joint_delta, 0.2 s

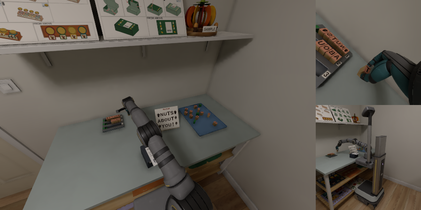R joints -15 62 -11 43 0 36 15, 724 113 84, 7 -1 -100, 100 -3 7, 10, tips 12 24 104, 12 56 105, 5 37 53. Torso joints 471. Base. Camera 21 128 676, 74 -28 -62, -36 -93 0

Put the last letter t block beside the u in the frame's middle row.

R500502500494500503500490t501509498i501491498m500500500 B501557498
